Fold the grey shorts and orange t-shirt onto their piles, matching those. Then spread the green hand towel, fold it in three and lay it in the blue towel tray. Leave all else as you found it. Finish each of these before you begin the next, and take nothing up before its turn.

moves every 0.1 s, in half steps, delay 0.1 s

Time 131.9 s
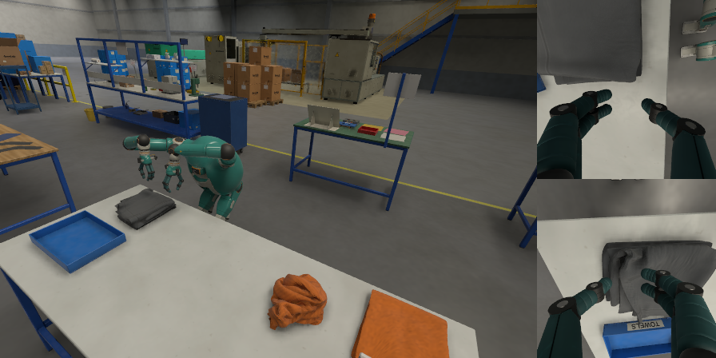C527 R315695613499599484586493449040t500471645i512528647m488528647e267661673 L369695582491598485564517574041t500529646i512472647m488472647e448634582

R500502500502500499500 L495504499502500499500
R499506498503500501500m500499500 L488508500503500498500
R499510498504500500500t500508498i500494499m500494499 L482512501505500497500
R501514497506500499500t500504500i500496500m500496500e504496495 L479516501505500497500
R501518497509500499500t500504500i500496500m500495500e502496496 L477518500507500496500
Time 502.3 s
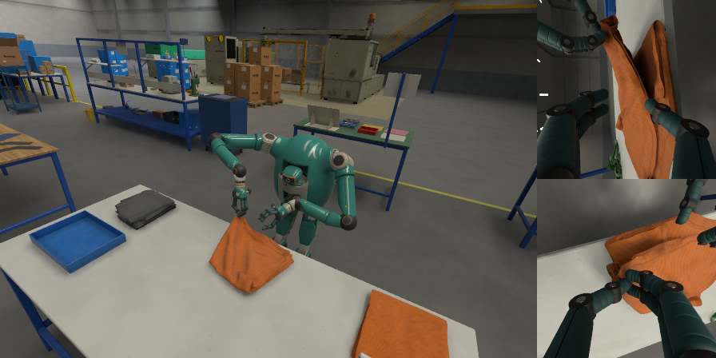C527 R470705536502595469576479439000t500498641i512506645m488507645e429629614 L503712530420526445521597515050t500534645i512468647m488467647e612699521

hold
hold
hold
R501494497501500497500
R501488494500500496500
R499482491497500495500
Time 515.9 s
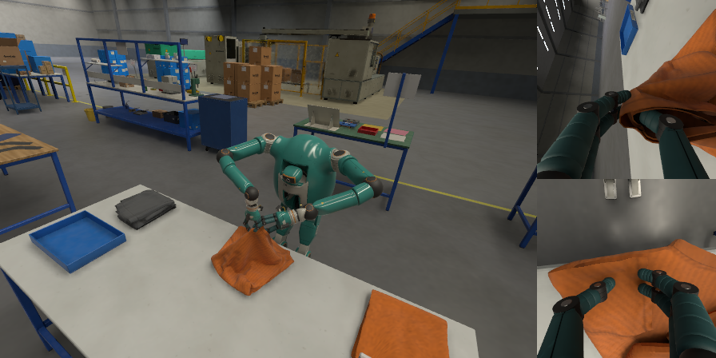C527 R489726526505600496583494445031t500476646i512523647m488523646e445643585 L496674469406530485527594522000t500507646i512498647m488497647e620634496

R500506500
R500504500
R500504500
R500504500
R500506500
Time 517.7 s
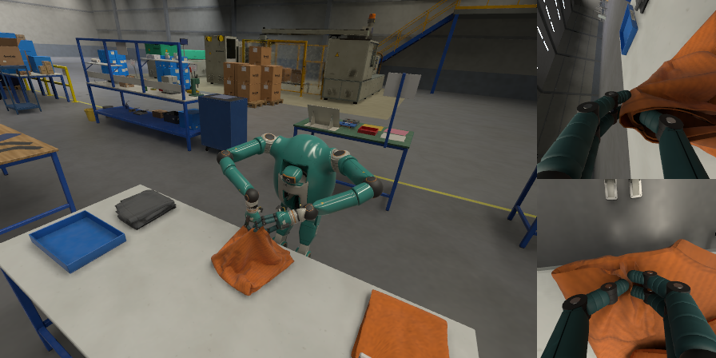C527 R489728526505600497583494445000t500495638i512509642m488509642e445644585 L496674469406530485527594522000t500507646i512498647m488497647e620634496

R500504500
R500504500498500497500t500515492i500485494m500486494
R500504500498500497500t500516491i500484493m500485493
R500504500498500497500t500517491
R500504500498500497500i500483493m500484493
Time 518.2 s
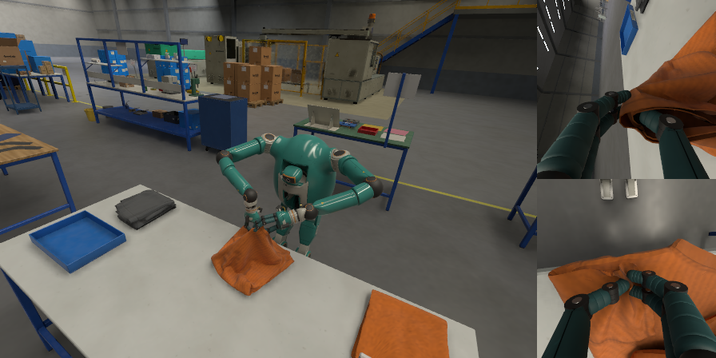C527 R489729526509599495583490445000t500495640i512508643m488508643e444645586 L496674469406530485527594522000t500507646i512498647m488497647e620634496

R500504500498500497500i500483492
R498504501498500497500t500518490m500483492
Ri500482492m500483492
R500504500499500498500
Ri500482491
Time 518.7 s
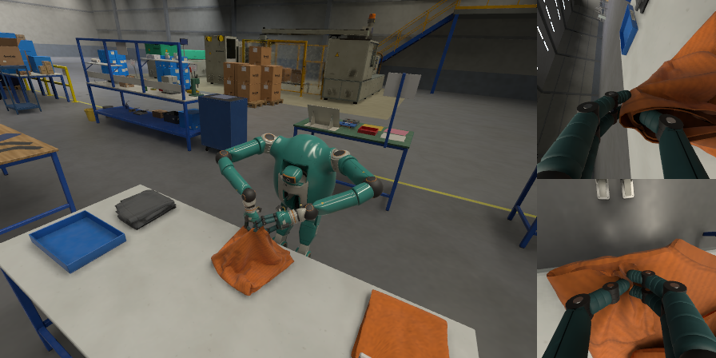C527 R489729526511599493582486445000t500496641i512508644m488508644e442646588 L496674469406530485527594522000t500507646i512498647m488497647e620634496

R501506502t500519489i500482491m500482491
hold
hold
R497498502500502500500
R493488504
R491478505498504501500i500481490
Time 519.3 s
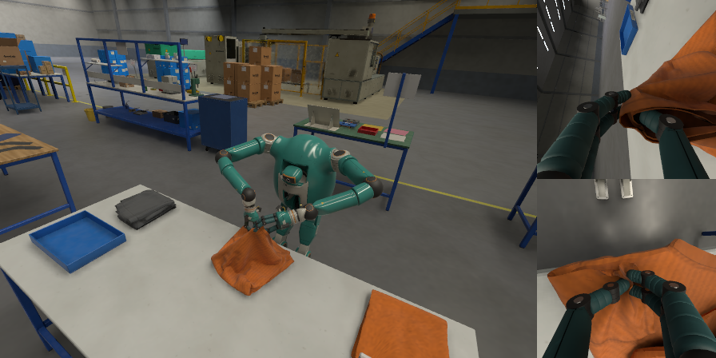C527 R489728526512599492582486445000t500496641i512508645m488508644e442645589 L496674469406531485527594522000t500507646i512498647m488497647e620634496

R490468506497506502500t500519488m500481491
R491460505497508502500
R492456503498508501500
R495456503498508501500t500520488
R497456502497508499500
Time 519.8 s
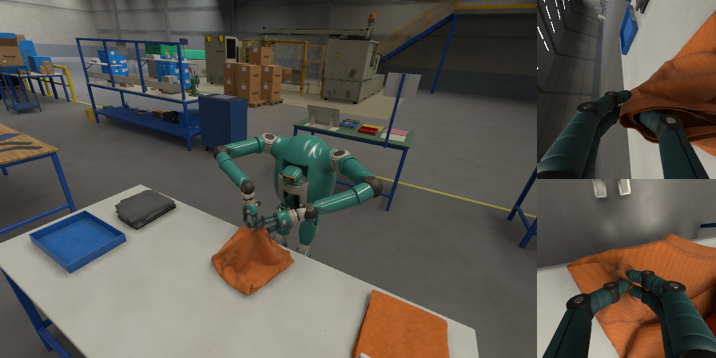C527 R486717527510599489578485439000t500496641i512508644m488508645e439639592 L496674469406530485527594522000t500507646i512498647m488497647e620634496

R501454497496506498500
R505454497494506494500
R509452495493506493500e492474514
R511452491493504493500
R513458490491504494500
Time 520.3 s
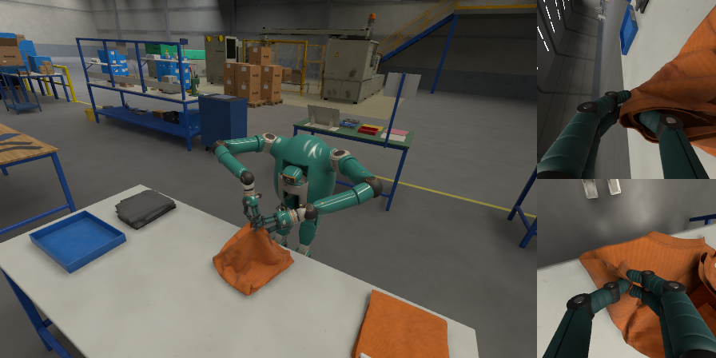C527 R488704526514597482574478436000t500496641i512508645m488508645e437633595 L496674469406530485527594522000t500507646i512498647m488497647e620634496

R515466491493506493500
R516470488491506489500
R518476484487504487500
R522480479486504485500
R527482476486504485500
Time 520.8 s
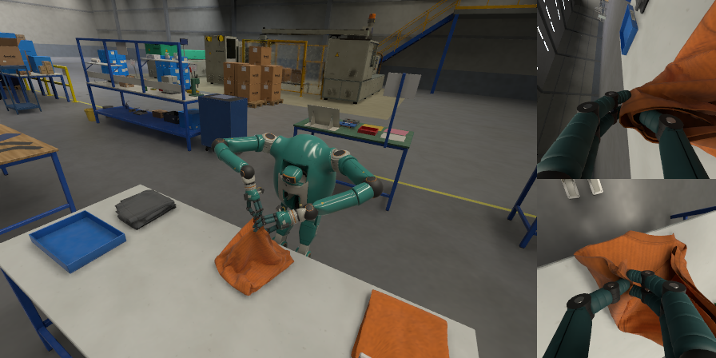C527 R493696522522593472568464436000t500496641i512508645m488508645e436632597 L496674469406530485527594522000t500507646i512498647m488497647e620634496

R531488474486504485500
R532492476487504487500
R525494480489502490500i500480490
R517496485493502493500
R509500492
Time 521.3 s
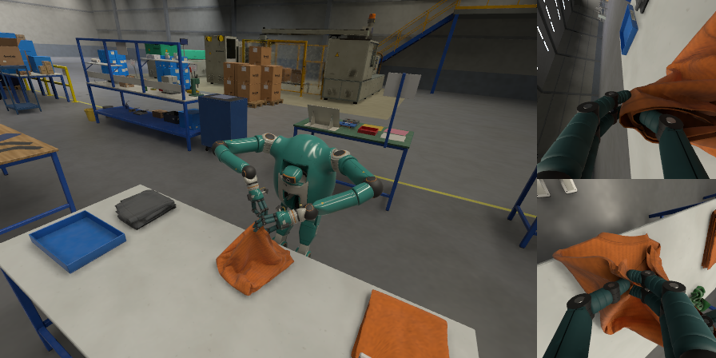C527 R500694515531587462561451438000t500496641i512508645m488508645e436635596 L496674469406530485527594522000t500507646i512498647m488497647e620634496

hold
hold
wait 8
R505504492497500499500
R510508486495500496500e505504492
R515514482493498493500
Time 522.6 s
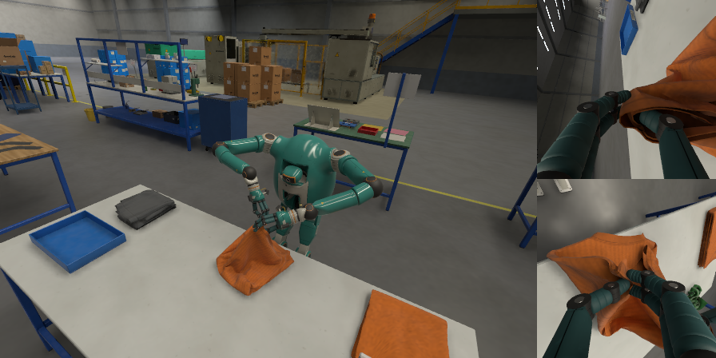C527 R502695514533586460561449439000t500496641i512508645m488508645e437636595 L496674469406530485527594522000t500507646i512498647m488497647e620634496

R518516475492498491500
R522520470489500490500
R525524468488500488500
R526526470488500488500
R524528471488500488500
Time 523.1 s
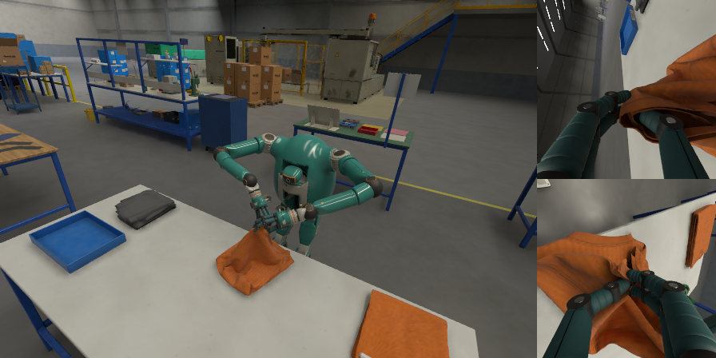C527 R508701506541578453556438445000t500496641i512508645m488508645e439644592 L496674469406531485527594522000t500507646i512498647m488497647e620634496

R523528472489500490500
R521532473490500492500
R522534475491500494500m500481490
R520534476494500494500
R519536474494500494500
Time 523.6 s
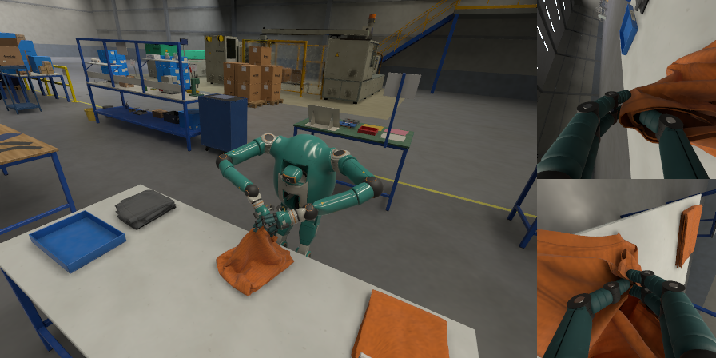C527 R514709498547571447551430450000t500496641i512508645m488508645e444654589 L496674469406531485527594522000t500507646i512498647m488497647e620634496

R520536476494500494500
R518536480494500494500
R515532482494500494500
R510526486495500496500e512516493
R509518492
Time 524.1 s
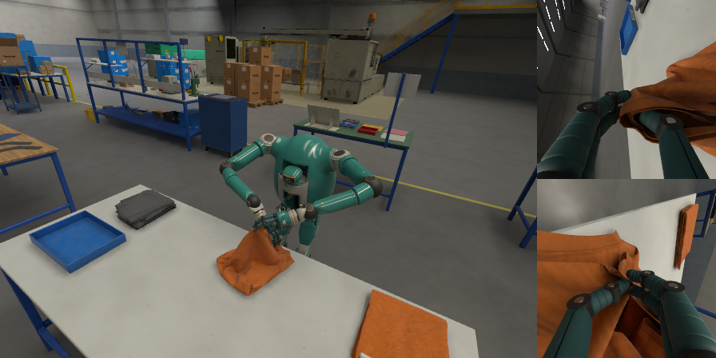C527 R519718493550566444548425454000t500496641i512508645m488508645e449662586 L496674469406531485527594522000t500507646i512498647m488497647e620634496

R504508495
R502502499
hold
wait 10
R502502496t500518489i500482491m500482491
R504502495t500508496i500491496m500491496
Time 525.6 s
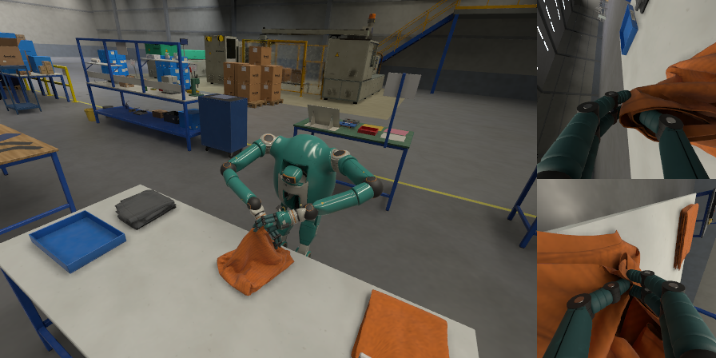C527 R519719492550566444547425454000t500496641i512508645m488508645e449663585 L496674469406530485527594522000t500507646i512498647m488497647e620634496

R504504495t500490503i500507501m500507501
R504504495t500487505i500508502m500508502
R505504497t500477504i500518501m500518501
R505502497t500481502i500516501m500516501
Rt500489500i500511500m500511500
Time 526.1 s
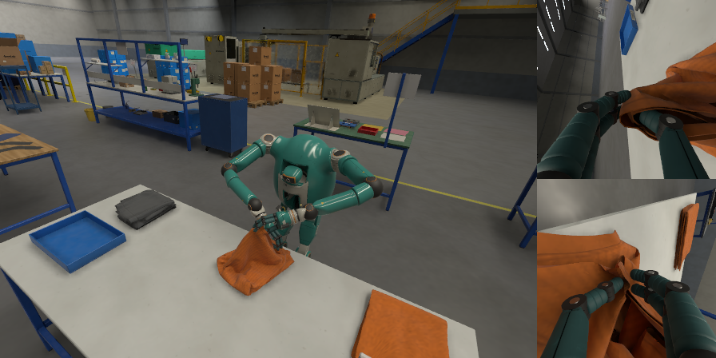C527 R520720491550566444547425454022t500480646i512519646m488519646e451663584 L496674469406530485527594522000t500507646i512498647m488497647e620634496

R500498500m500504500
R499484503501500502500i500501500
R499470506505500504500
R495456510510500508500
R487450517512502509500
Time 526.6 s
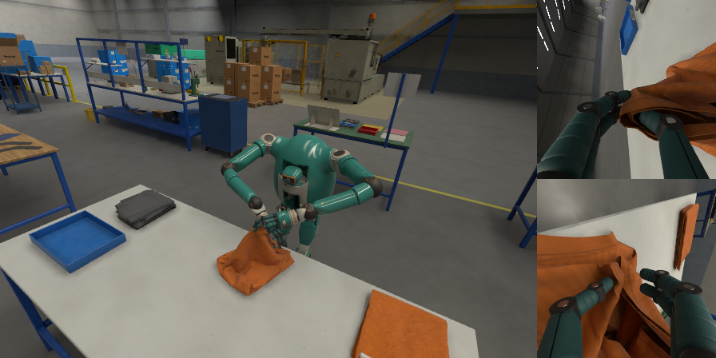C527 R520716492549568445549427453036t500473645i512526646m488526646e450658583 L496674469406530485527594522000t500507646i512498647m488497647e620634496

R478446525514500510500
R465450535516500511500
R454452543516500511500
R443458549516498514500
R437466551516498514500e469448533
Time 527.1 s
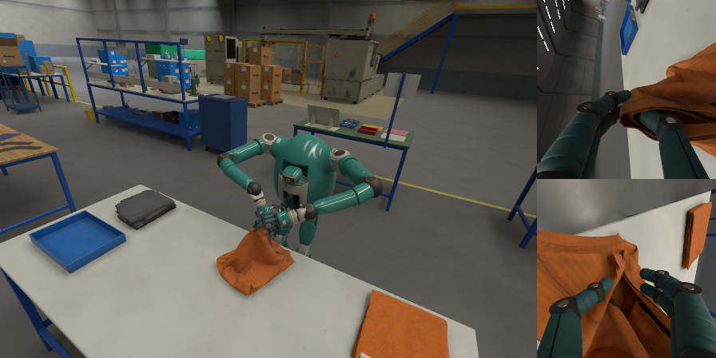C527 R511702501541579455556439443036t500473645i512526646m488526646e442645588 L496674469406530485527594522000t500507646i512498647m488497647e620634496

R434472550515500512500e470454535
R436482544515500512500e474466535
R435488540515500512500e479472531
R434488538513500513500
R435494540513500513500
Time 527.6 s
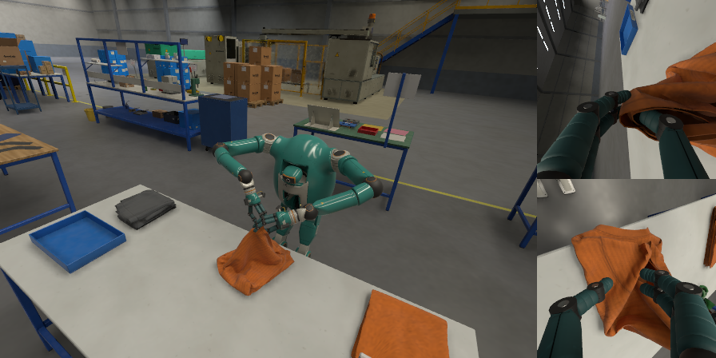C527 R493696514531589466562454436036t500473645i512526646m488526646e435635597 L496674469406530485527594522000t500507646i512498647m488497647e620634496

R435496540513500513500
R433494539513500513500
R431494540511500514500
R433496539511500514500e488478533
R436498537510500513500e490478530
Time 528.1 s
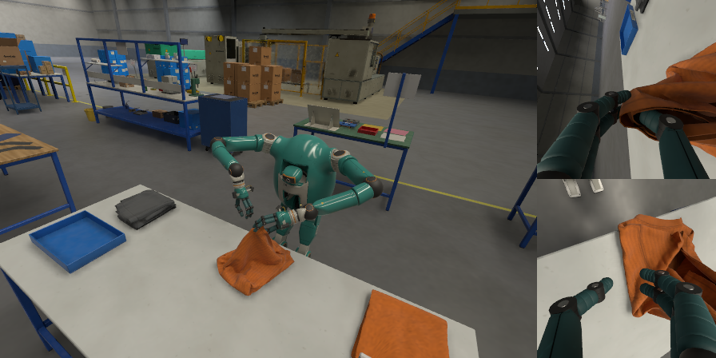C527 R474695525519595476567470432036t500473645i512526646m488526646e431630607 L496674469406530485527594522000t500507646i512498647m488497647e620634496

R443498533509502511500
R456502527508502509500
R467500518506500506500
R482500509
R495500503503500501500
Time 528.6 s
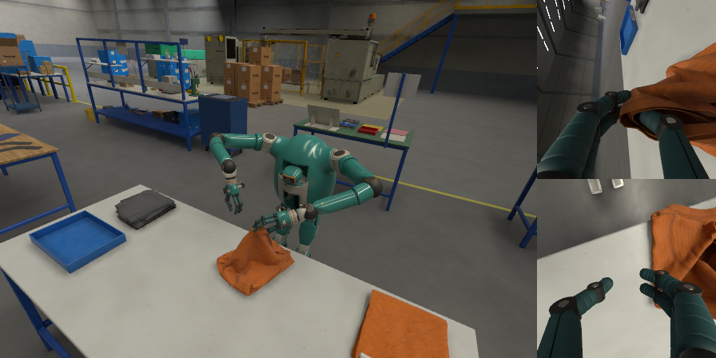C527 R462695532511598483569480430036t500473645i512526646m488526646e429628612 L496674469406530485527594522000t500507646i512498647m488497647e620634496

R500500500501500502500
R502500499
hold
L501500502
L505500509500498500500
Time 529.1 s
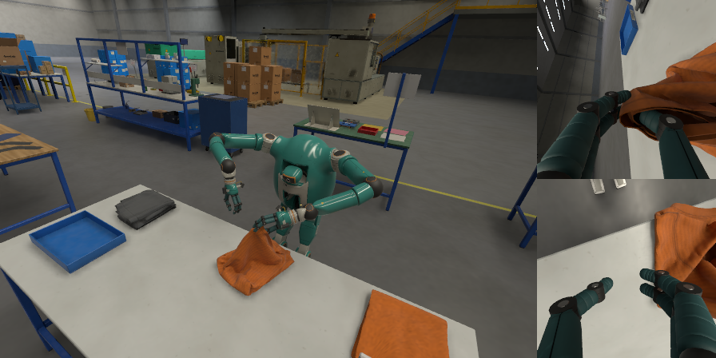C527 R462695532511598483569481430036t500473645i512526646m488526646e430628612 L496674469406530485527594522000t500507646i512498647m488497647e620634496

L511502514
L517504524497496499500
L523508533497496499500
L524510539497494502500
L525512541497494502500
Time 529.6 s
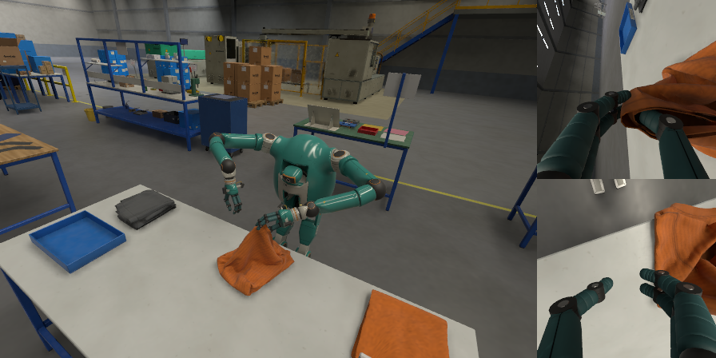C527 R462695532511598483569480430036t500473645i512526646m488526646e430628612 L500675475407531482527594521000t500507646i512498647m488497647e627641498

L526516543496494500500
L524518542496492500500
L522524543496492500500
L518526545496492500500
L515528543496492500500e512544512
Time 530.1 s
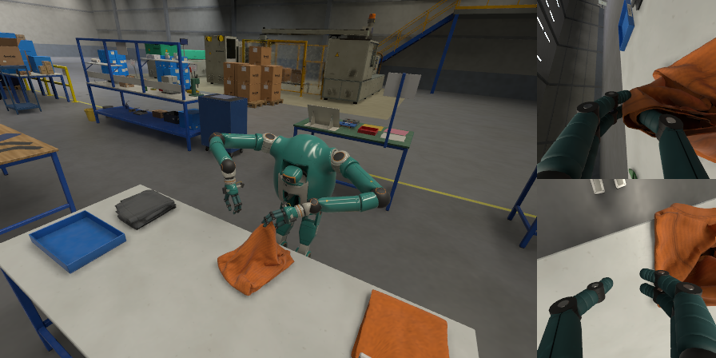C527 R462695532511598483569480430036t500473645i512526646m488526646e430628612 L506680487408529474525595519000t500507646i512498647m488497647e635653501

L512532542496492500500e506544513
L508534540496492500500
L505532539494492501500
L501538539494494499500
L495536538494494499500
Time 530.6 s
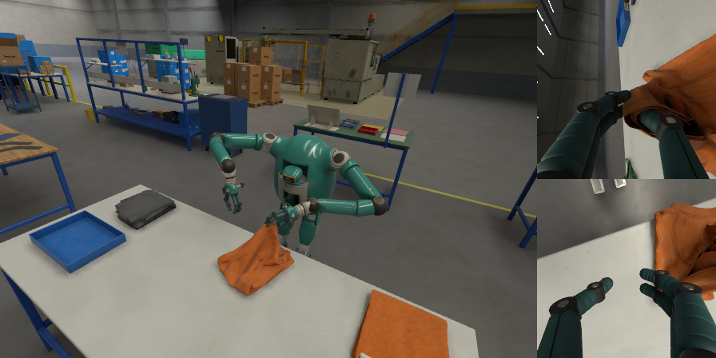C527 R462695532511598483569481430036t500473645i512526646m488526646e430628612 L509689498410527466523596516000t500507646i512498647m488497647e634667505

L491536539494492499500
L488540538494492499500
L486540539493494497500e471552518
L485540537494494499500e469550519
L484538536496492500500e470550523
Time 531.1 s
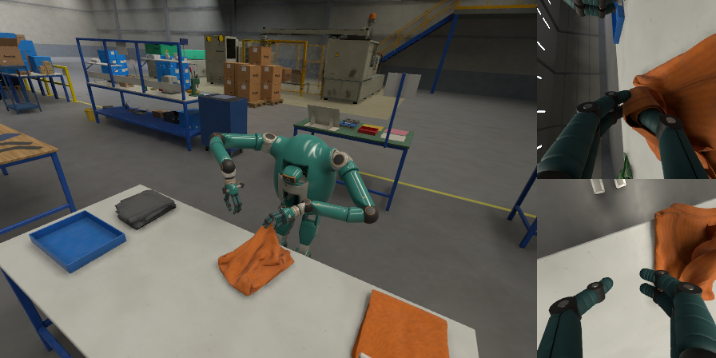C527 R462695532511598483569481430036t500473645i512526646m488526646e430628612 L506699508413527459524596513000t500507646i512498647m488497647e628681510

L486536534497492499500e471548525
L484532531499494498500
L485532528502496499500
L489524521500496500500
L492518514
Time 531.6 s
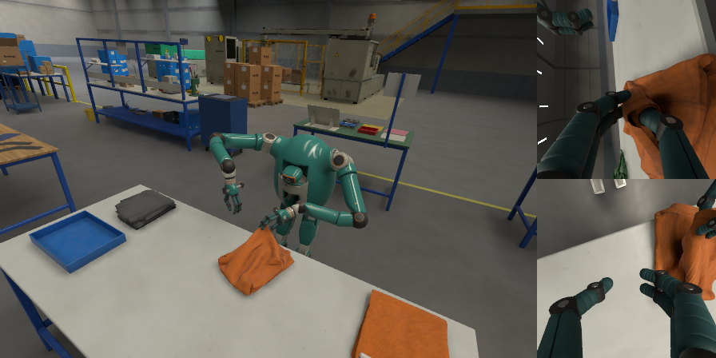C527 R462695532511598483569481430036t500473645i512526646m488526646e430628612 L502708516415526454523596513000t500507646i512498647m488497647e621692517

L495510508
hold
hold
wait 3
L500498500
hold
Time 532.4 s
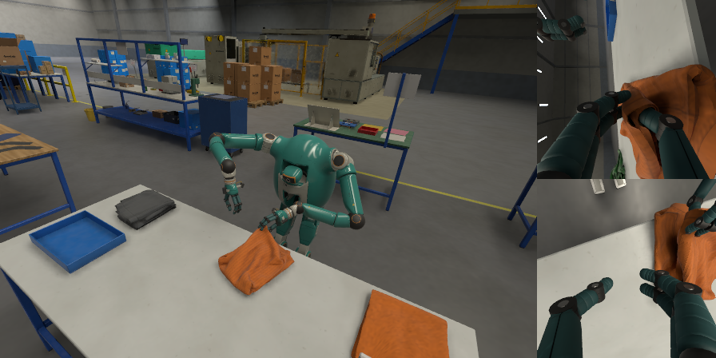C527 R462695532511598483569481430036t500473645i512526646m488526646e430628612 L501710517416526453523596513000t500507646i512498647m488497647e620694518

hold
hold
L498504504500498500500
L495508508
L491514512498496501500
L488516515499496503500
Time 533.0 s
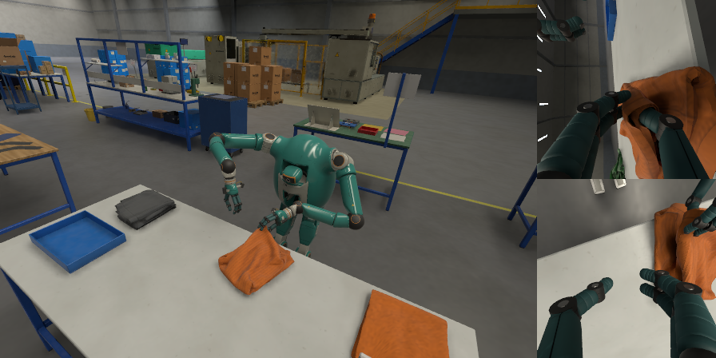C527 R462695532511598483569481430036t500473645i512526646m488526646e430628612 L500711518416526452523597513000t500507646i512498647m488497647e618696519

L487520517499494503500
L488522519498494501500
L490524518498494501500
L491526515499494503500e486520523
L492528514498496504500
